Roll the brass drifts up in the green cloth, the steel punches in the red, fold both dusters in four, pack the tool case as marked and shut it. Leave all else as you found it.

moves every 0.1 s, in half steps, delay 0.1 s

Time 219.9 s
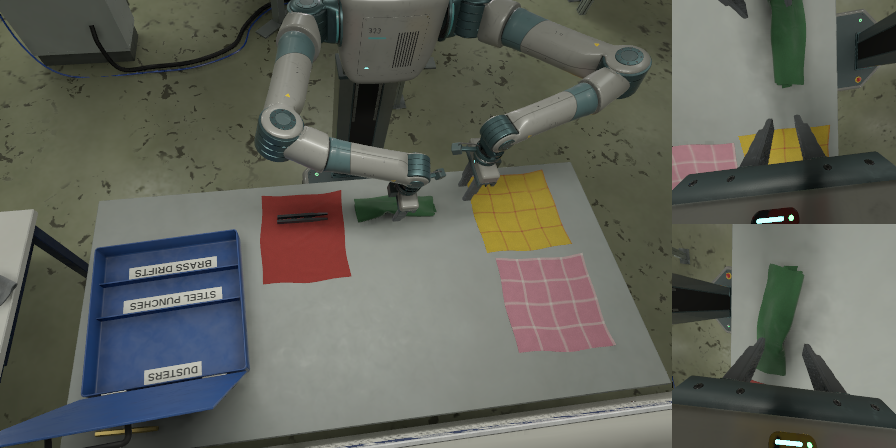C563 R554777401498598517512517402070e474690398 L606765408500600500488500599038e680680445

B500489500
B500478500
B500466500
B500454499
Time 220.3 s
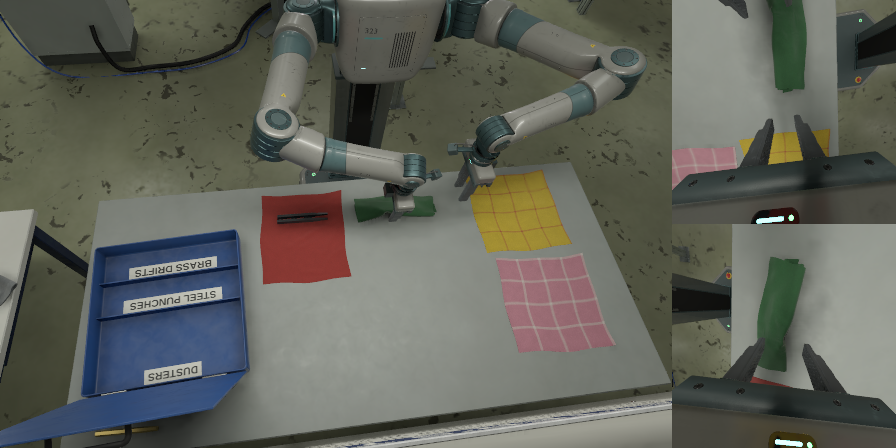C563 R548778400497598517512517402070e466690398 L599765407500600500488500599038e672680444

B500445499
B500438499
B500434499
B500431499
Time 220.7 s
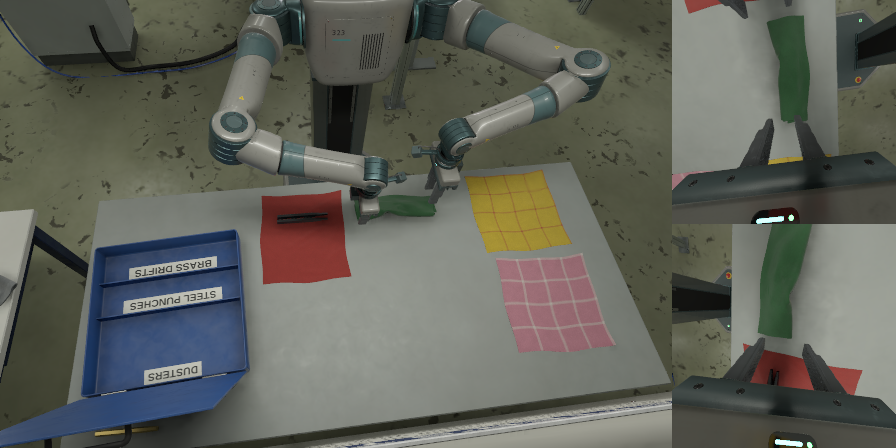C563 R522778397498598517511517402070e441690395 L573765404500600500488500599038e647680440

B500431499
B499433499
B499437498
B500443499
